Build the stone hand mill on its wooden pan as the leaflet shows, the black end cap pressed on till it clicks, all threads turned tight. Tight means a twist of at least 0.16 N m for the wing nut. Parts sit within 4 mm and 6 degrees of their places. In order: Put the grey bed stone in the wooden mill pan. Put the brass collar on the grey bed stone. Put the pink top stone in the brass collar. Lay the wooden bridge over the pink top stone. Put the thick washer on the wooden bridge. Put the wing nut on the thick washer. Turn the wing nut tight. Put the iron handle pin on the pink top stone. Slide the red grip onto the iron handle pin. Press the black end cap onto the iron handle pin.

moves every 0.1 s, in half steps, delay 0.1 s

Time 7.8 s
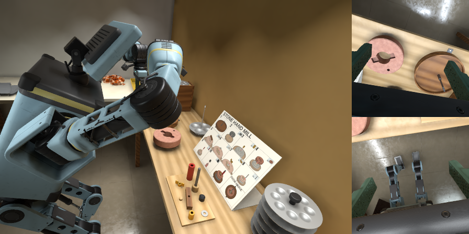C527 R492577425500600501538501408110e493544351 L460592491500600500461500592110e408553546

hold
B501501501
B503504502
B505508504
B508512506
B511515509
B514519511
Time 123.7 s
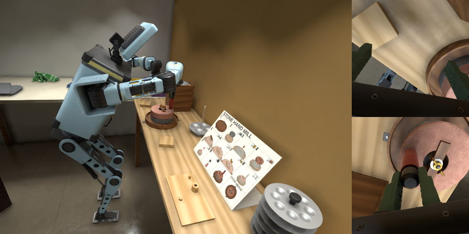C527 R507621563500600500433501426025e496572487 L470632612500600500574500433110e414586664

hold
R500498500
R500494500
R500482502
R500466500
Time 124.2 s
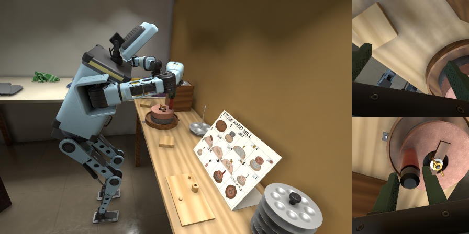C527 R507620563500600501433500426036e496572487 L470631612500600500574500433110e414585664

R496442494
R491426481
R479432457
R466452432
R461472420
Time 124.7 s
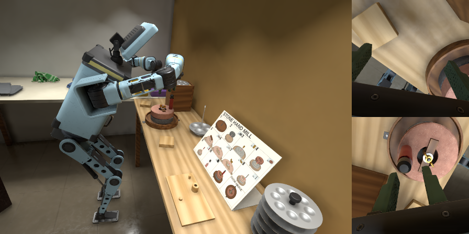C527 R505606559500600501433500426036e496564483 L470631612500600500574500433110e414585664

R461488422500500500534
R468498440e505490442
R478502461
R489502481
hold
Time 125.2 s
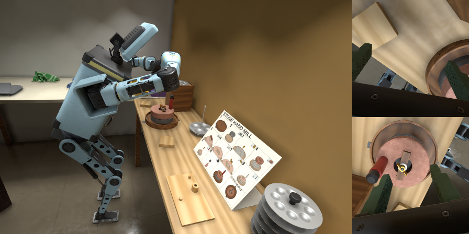C527 R496602542500600501433501426065e498561465 L470632612500600500574500433110e414586664

hold
hold
hold
hold
hold
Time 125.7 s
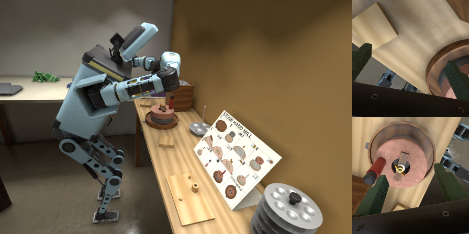C527 R495602541500600501433501426070e498561465 L470631612500600500574500433110e414586664

hold
hold
hold
hold
hold
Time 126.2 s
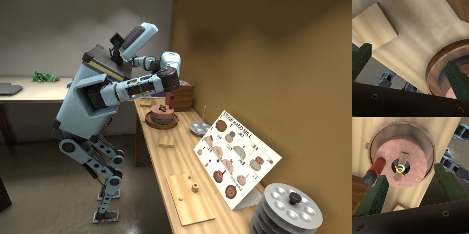C527 R495602541500600501433501426070e498561465 L470631612500600500574500433110e414586664

done
